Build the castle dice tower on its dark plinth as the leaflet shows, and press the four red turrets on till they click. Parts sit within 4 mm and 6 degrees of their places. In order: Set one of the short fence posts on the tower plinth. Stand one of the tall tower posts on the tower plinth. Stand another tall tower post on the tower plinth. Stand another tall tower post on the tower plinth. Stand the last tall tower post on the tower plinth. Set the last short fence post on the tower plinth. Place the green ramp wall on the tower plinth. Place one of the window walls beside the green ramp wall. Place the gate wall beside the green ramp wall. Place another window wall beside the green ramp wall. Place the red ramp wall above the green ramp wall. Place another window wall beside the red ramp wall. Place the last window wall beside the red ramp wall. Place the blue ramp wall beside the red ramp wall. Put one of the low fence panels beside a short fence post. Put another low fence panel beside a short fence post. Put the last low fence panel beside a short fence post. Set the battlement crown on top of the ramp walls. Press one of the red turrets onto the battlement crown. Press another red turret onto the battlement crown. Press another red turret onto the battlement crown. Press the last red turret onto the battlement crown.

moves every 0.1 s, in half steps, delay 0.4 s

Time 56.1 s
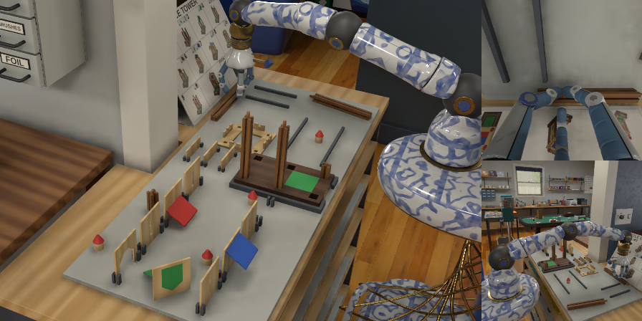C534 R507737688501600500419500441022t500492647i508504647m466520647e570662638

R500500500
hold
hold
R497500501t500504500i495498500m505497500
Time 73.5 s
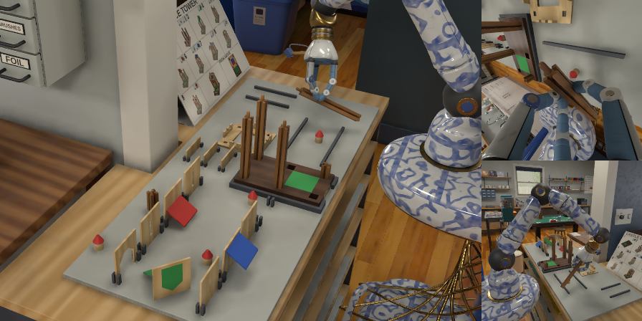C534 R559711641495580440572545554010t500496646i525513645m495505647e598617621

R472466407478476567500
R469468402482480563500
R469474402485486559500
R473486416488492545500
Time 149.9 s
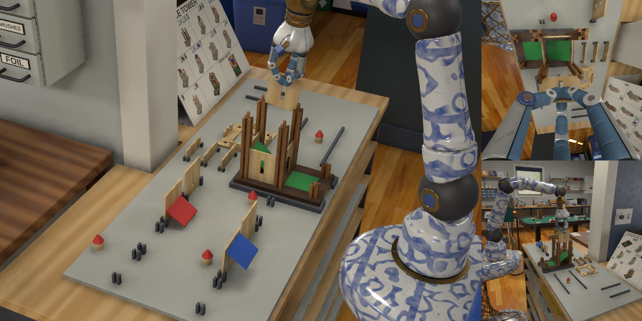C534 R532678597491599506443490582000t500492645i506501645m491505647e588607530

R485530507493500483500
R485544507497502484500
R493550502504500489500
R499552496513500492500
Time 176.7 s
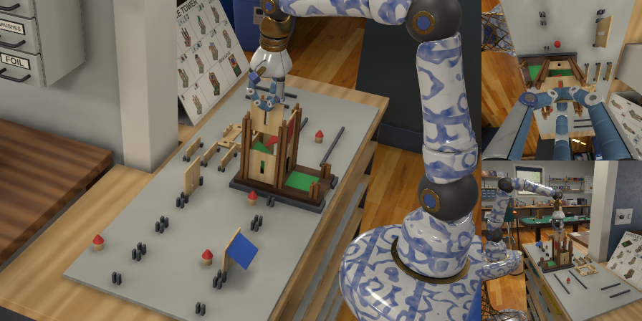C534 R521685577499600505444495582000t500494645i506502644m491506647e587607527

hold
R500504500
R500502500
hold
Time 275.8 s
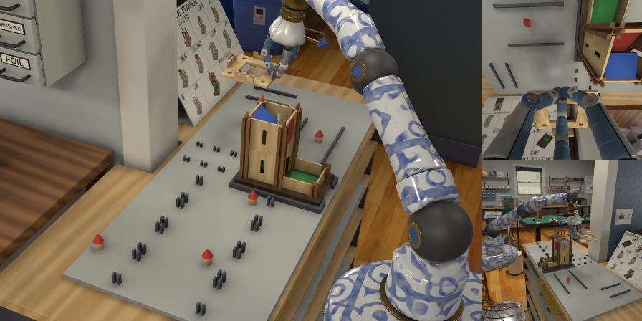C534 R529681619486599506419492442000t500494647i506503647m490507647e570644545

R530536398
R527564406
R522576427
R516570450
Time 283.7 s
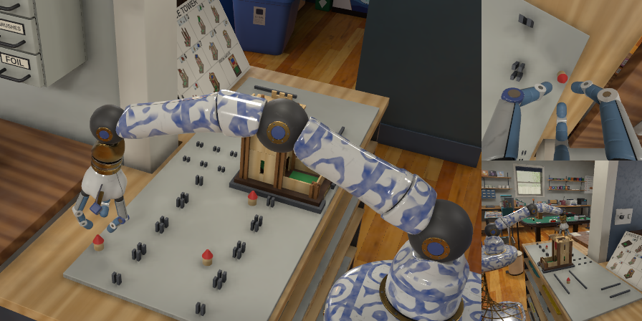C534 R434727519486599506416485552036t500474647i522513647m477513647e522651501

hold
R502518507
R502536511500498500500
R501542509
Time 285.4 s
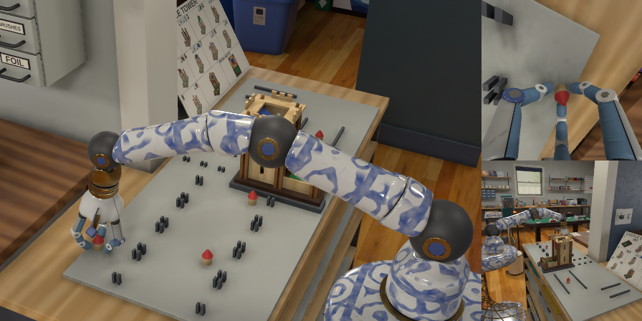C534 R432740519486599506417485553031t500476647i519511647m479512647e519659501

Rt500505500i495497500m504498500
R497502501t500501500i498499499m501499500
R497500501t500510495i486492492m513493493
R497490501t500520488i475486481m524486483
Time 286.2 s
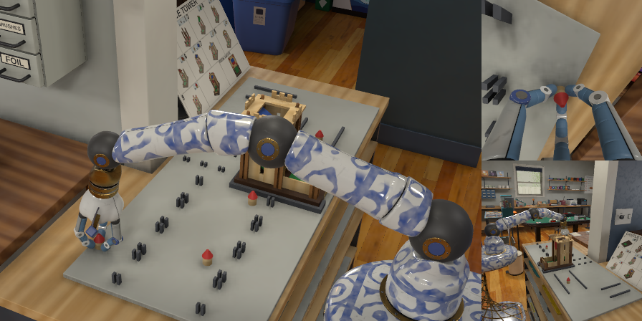C534 R432740520486599506417485553016t500483647i512507647m485508646e519659501

hold
hold
R500500500
R504496501
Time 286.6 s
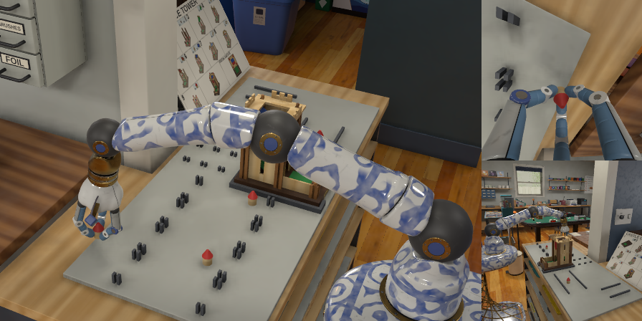C534 R432732520486599506417485553014t500484646i511507646m486508646e520656501

R520486516498506499500
R539472533498510499500
R559456549498516499500i472481476
R573446556499522497500
R578444560499528497500
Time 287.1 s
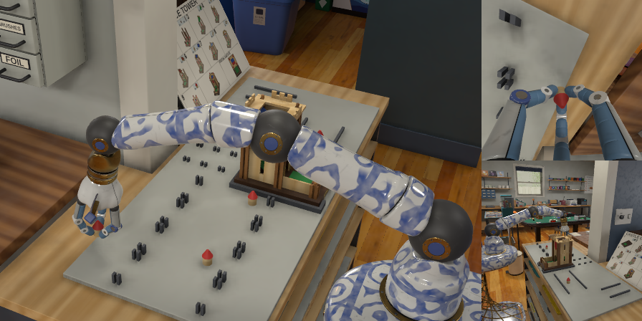C534 R432731520486599506417485553014t500484646i511507646m486508646e520655501

R580444562497530497500
R578444562497534497500e555448520
R579446564499536497500
R580446562499538497500
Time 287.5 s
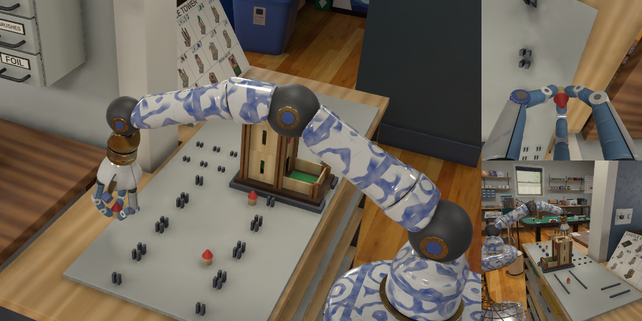C534 R443723529487599507423485563014t500484646i511507646m486508645e529642505

R578446562499538497500
R578446562499538497500
R580448562499538496500
R579448564499538497500
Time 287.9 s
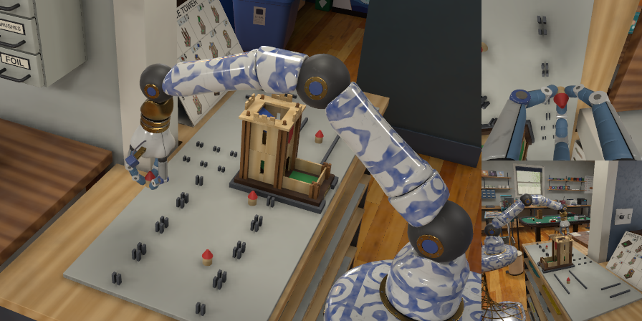C534 R460711542490599508441487579014t500484646i511507646m486508645e541630509

R581448565501536498500
R582448563501534498500
R582450563501532498500
R581454565501528498500
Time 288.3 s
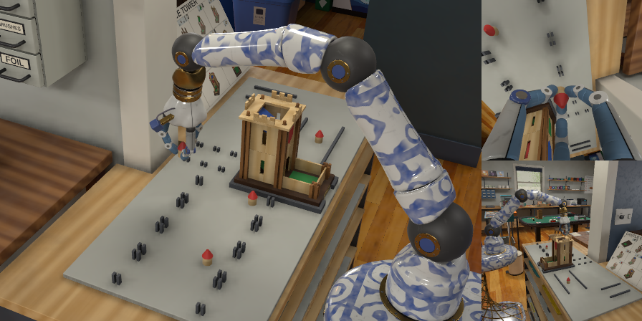C534 R477700556493599510465488593014t500484646i511507646m486508645e550622509

R579460564501526498500
R568474554501520498500
R551490542501514498500i472480476m530484477
R528498523
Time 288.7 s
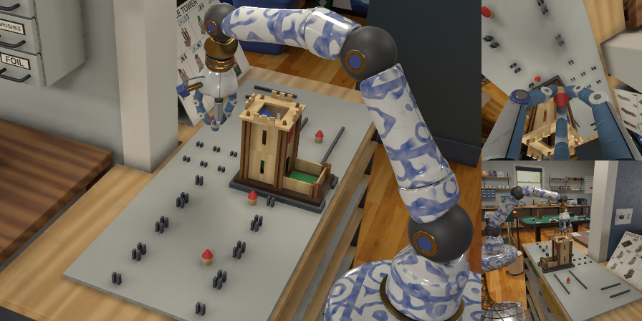C534 R494689569497599511489488599014t500484646i511507646m486508645e558618510

R510500508
hold
hold
hold
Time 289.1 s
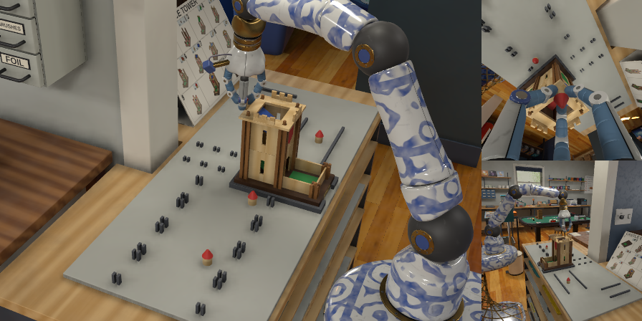C534 R508683581499599512504488599014t500484646i511507646m486508645e563616513

hold
Rm529483478
hold
hold
R504504501
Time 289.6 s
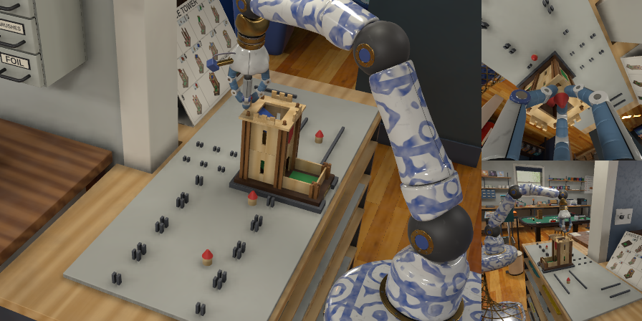C534 R509683582500599512505488599014t500484646i511507646m487508645e563616513

R507510505499500502500
R505516504
R502516501
R500510500
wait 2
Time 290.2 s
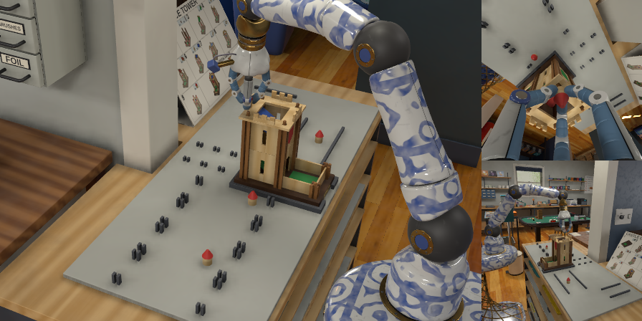C534 R510684582499599512505488599014t500484646i511507646m487508645e564616513

R500500500
hold
hold
R503500499
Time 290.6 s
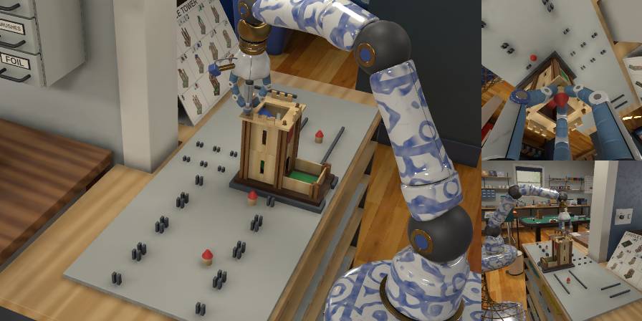C534 R510687582499599512505488599014t500484646i511507646m487508645e564616513

R503500499498500499500
R503504499
R500508500
R500508500
R500508500
R502508501i472481477m528482479
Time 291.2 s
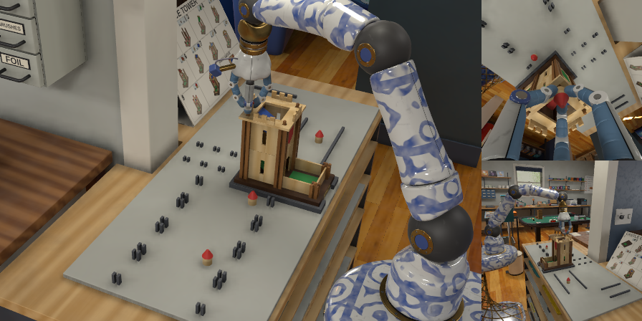C534 R511687582499599511505489599014t500484646i511507646m487508645e564616513

R500506500
R500504500
hold
hold
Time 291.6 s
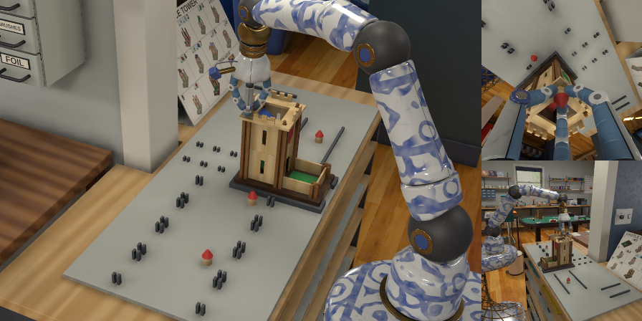C534 R511689582499599511505489599014t500484646i511507646m487508645e564617513

hold
R500504500
R500510500
R500512500
R500514500
R499514502500500500500
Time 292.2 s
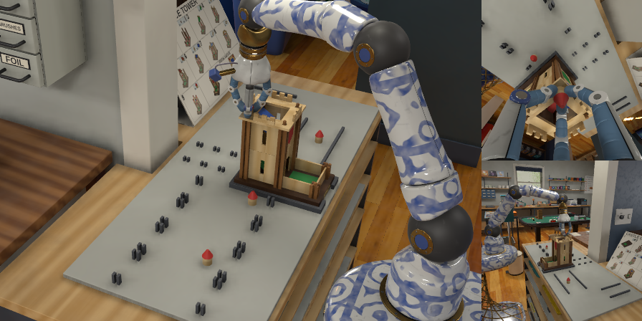C534 R511690582499599511505489599014t500484646i511507646m486508645e564617513

hold
hold
hold
R501504503i472479476m528481478
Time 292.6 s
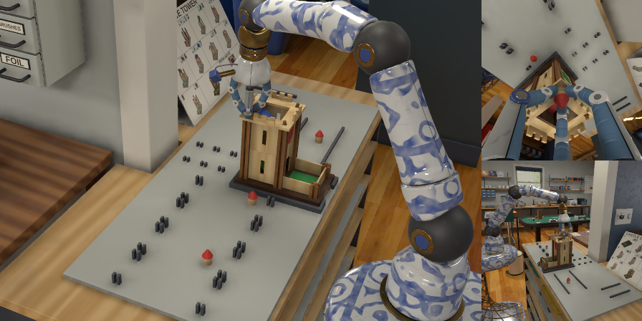C534 R511690582499599511505489599013t500485645i511507646m487509645e564617514

R501498503
R499496502
R500494500
R500494500
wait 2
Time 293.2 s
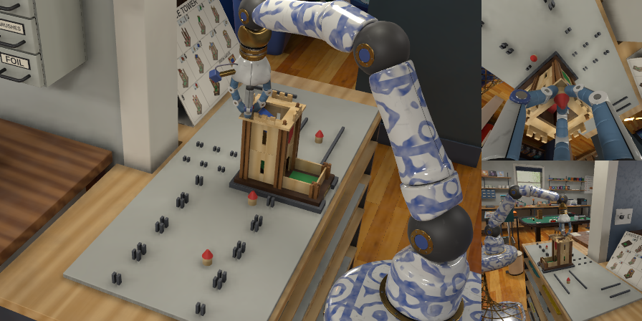C534 R511690582499599511505489599014t500485645i512507646m487508645e564617514

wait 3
R500502500t500512494i484489490m515490491
R500506500t500500501i499500500m501500500
Rt500499500i501500500m499500500
R500502500t500499500i501501500m499501500
Rt500498499i501500499m499500499
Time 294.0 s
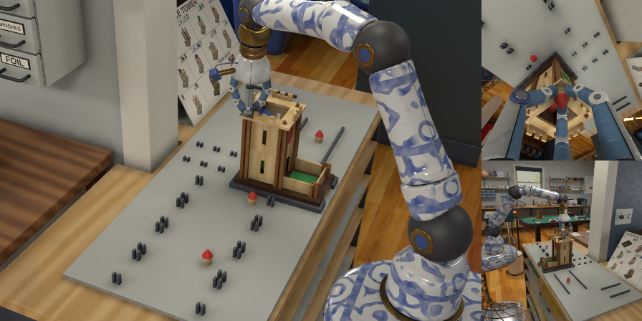C534 R511689582499599511505489599014t500485645i512506646m487508645e564617514

Rt500497500i502501499m498501499
Rt500493501i508504499m495502500
Rt500491502i507504500m495502501
Rt500490502m497501501
Rt500490502
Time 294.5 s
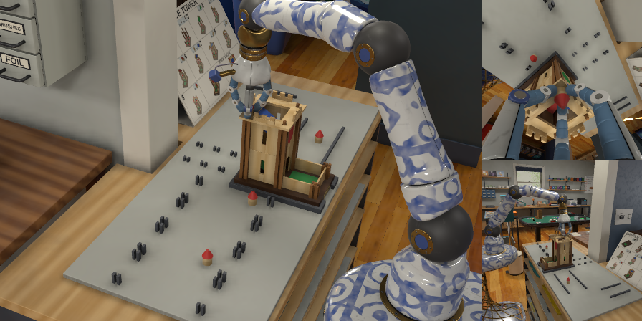C534 R511690582499599511505489599018t500483645i514508647m484510646e564617513

hold
Rt500493502
hold
R501500498t500492502i502501500m498501500
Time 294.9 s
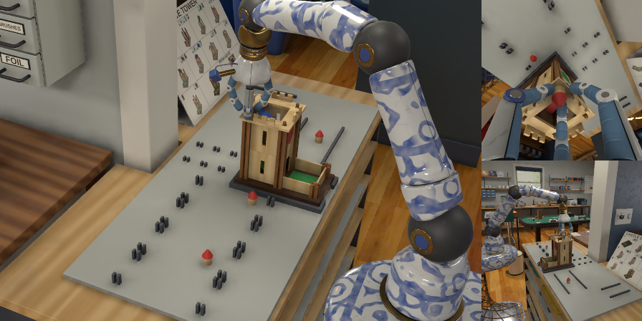C534 R511690582499599511505489599030t500478645i520512646m480512646e564617513

R501478496
R500452489t500494502i501501500
R495442473t500504500
R491452454t500506499
R485480440498500499500t500506499
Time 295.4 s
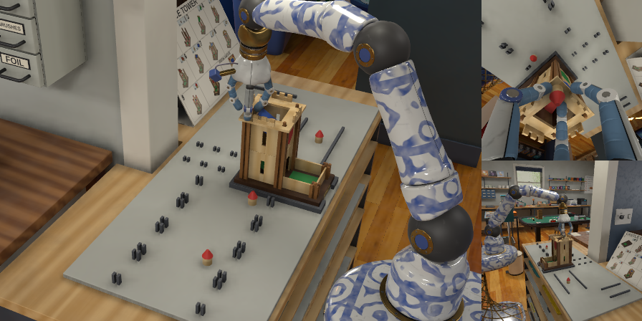C534 R511690582499599511505489599034t500473646i521512646m480512646e564617513

R483508430496500501500
R479526427
R479536427496500499500
R481542429496500499500
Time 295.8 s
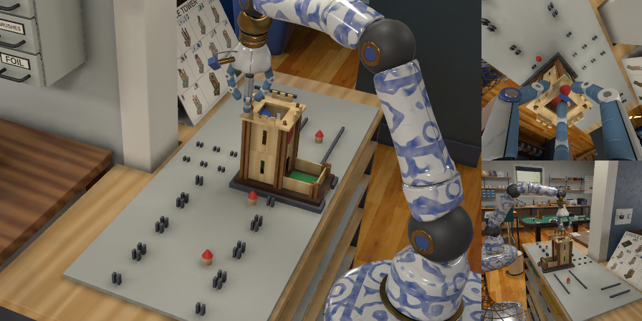C534 R510680577499599511505489599038t500471647i522513646m478513646e565614509

R480544431496500501500
R482546432496500501500e505496487
R481548434496500501500
R482550436496500501500
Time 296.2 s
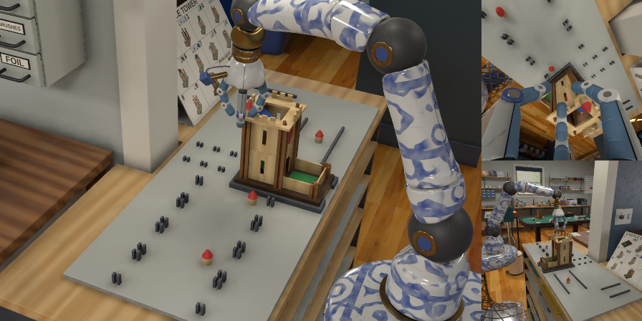C534 R506684562499600509505491599036t500474647i522513646m478513646e567610502

R482550436496500501500
R482550436496500501500
R482552436496498499500
R484554439496498499500
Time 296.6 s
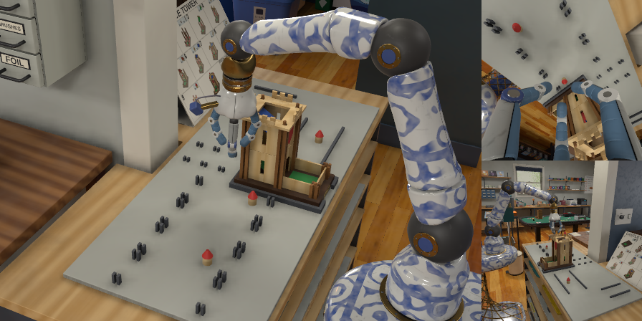C534 R502694547499600507505493600036t500474647i522513646m478513646e567609499

R483556441496500501500
R483556441496500501500
R483558441496500501500
R484560443
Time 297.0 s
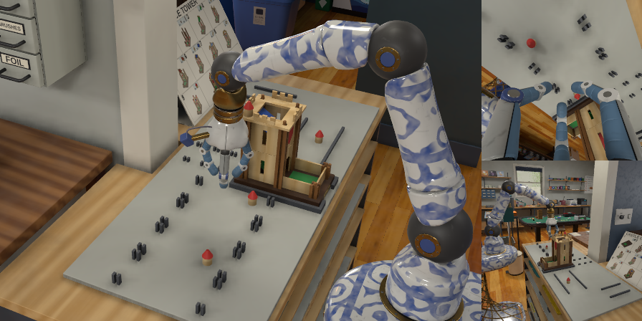C534 R498705534500600504505496600036t500474647i522513646m478513646e565610496

R485560446497500501500
R489558454
R491552467498500499500
R494532481
